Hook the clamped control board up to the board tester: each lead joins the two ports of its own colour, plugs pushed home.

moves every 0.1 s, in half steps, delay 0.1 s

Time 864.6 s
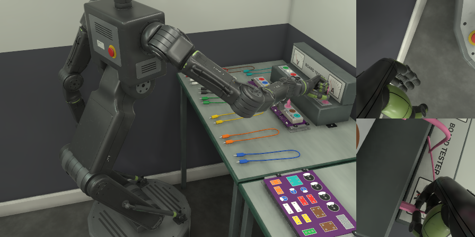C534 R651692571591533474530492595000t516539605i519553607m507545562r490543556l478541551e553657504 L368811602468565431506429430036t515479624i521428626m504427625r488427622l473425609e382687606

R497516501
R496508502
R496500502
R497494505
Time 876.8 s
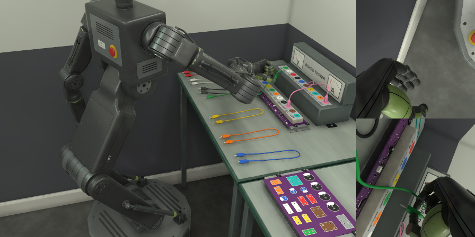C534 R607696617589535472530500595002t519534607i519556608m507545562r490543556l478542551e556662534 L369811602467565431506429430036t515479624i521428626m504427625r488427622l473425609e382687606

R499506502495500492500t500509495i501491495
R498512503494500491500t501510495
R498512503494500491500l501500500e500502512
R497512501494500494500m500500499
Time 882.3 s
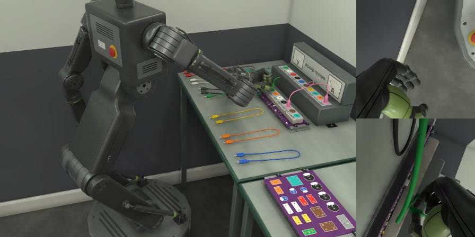C534 R606707618590534471530501595000t516536607i518557610m507545562r490543556l478541551e554666536 L369811602467565431506429430036t515479624i521428626m504427625r488427622l473425609e381687605

Ri507473478
Rt505521486i506478482m500499502r500499501l500500501
Rt503507495i502492492m500498507r500498503l501499504
Rt502494499i500506497m500500508r500496507l501498507
Rt501491500i499510498m500501507r500499505
Rt501491501i499510499m500500505r500500503l500499504
Rt500495501i499506500m500499504r500500502
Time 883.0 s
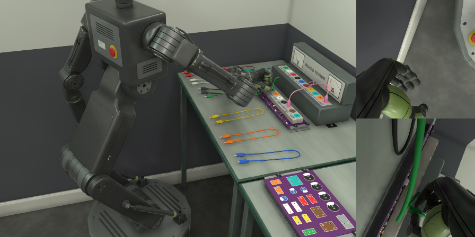C534 R606707618590534471530501595009t517530606i518564607m507544571r490540562l479539558e554666536 L369811602467565431506429430036t515479624i521428626m504427625r488427622l473425609e382687605

Rt500499500i500501500r500500502l500500502
Rt500501500r500500502
Rr500500502
hold
R500500500r500500501
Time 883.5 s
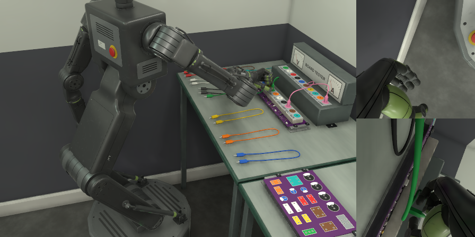C534 R606707618590534471530501595012t517528606i518566607m507543574r490540566l478539560e554666536 L369811602467565431506429430036t515479624i521428626m504427625r488427622l473425609e382687605

hold
R495486504
R490468508
R482450510
R472442511501500503500
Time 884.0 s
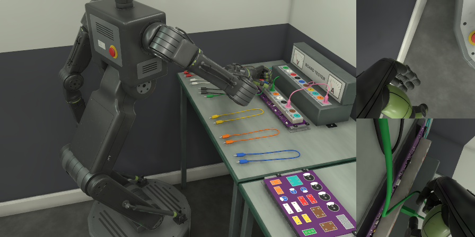C534 R604701619590534471530501595012t517528606i518566607m507543574r490540566l478539560e555665536 L369811602467565431506429430036t515479624i521428626m504427625r488427622l473425609e382687605

R456450517501498513500
R446468522501494524500
R441484526503492533500e507488511
R440492528504492535500
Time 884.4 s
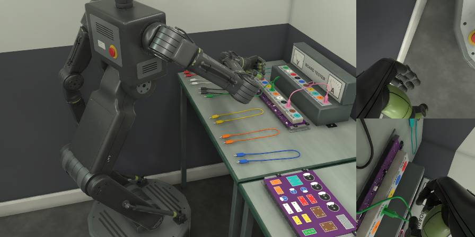C534 R594695623586545475527504596012t517528606i518566607m507543574r490540566l478539560e556663536 L369811602467565431506429430036t515479624i521428626m504427625r488427622l473425609e382687605

R440496528502490537500
R441500526502490537500
R442500527502492537500
R445500527502492537500
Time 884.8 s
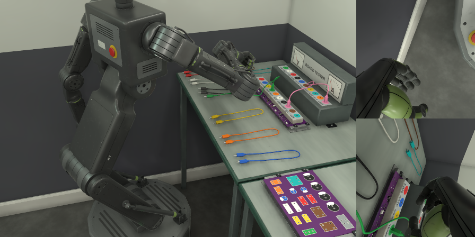C534 R579695629569570482517509598012t517528606i518566607m507543574r490540566l478539560e556662540 L369811602467565431506429430036t515479624i521428626m504427625r488427622l473425609e382687605

R444500528502490537500
R443500526502490537500
R443502526502490537500
R445502527502490537500
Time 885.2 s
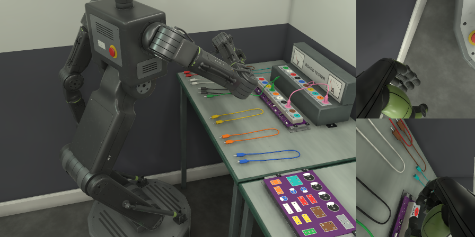C534 R565696635549586487507511599012t517528606i518566607m507543574r490540566l478539560e555663544 L369811602467565431506429430036t515479624i521428626m504427625r488427622l473425609e382687605

R444508528502492537500
R442514527502492537500
R443520526502490537500
R445520527502490537500
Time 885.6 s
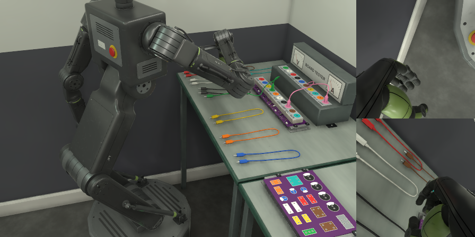C534 R552699642524597491497510599012t517528606i518566607m507543574r490540566l478539560e553665548 L369811602467565431506429430036t515479624i521428626m504427625r488427622l473425609e382687605

R443522526502490537500
R445522527504492535500
R442524527504492535500
R443524526504492535500
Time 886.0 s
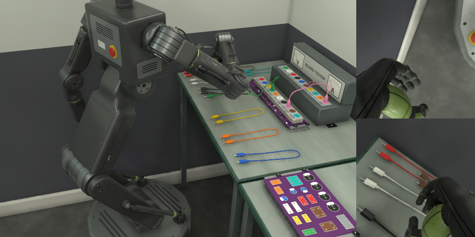C534 R538704648498600494488506599012t517528606i518566607m507543574r490540566l478539560e548669553 L369811602467565431506429430036t515479624i521428626m504427625r488427622l473425609e382687605

R450522523503492533500
R457524520501492529500
R466526516501494524500
R476526511503496518500
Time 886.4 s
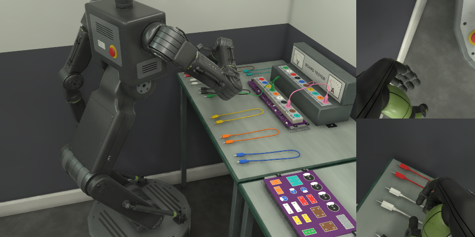C534 R528709652476597494482502598012t517528606i518566607m507543574r490540566l478539560e543672557 L369811602467565431506429430036t515479624i521428626m504427625r488427622l473425609e382687605

R487518506502498511500
hold
hold
hold
hold
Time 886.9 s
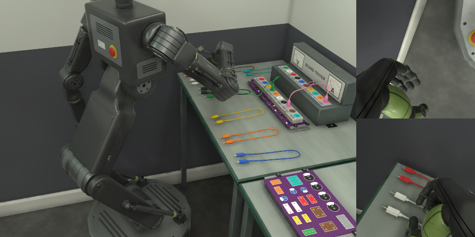C534 R526712653472596495481500598012t517528606i518566607m507543574r490540566l478539560e542674558 L369811602467565431506429430036t515479624i521428626m504427625r488427622l473425609e382687605

hold
R500500496
hold
R501500498
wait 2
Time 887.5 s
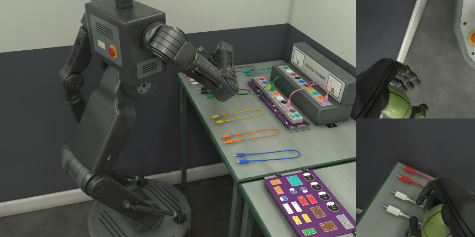C534 R526712653472596495481500598012t517528606i518566607m507543574r490540566l478539560e542674557 L369811602467565431506429430036t515479624i521428626m504427625r488427622l473425609e382687605

R487506494
R475516491e496508491
R468524487499502502500
R470524488
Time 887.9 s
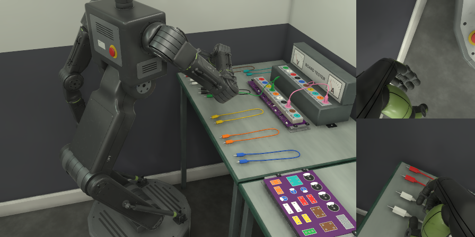C534 R521715651471596494481500598012t517528606i518566607m507543574r490540566l478539560e541675556 L369811602467565431506429430036t515479624i521428626m504427625r488427622l473425609e382687605

R478524491500502500500
R488524492
R497520493
R500518493
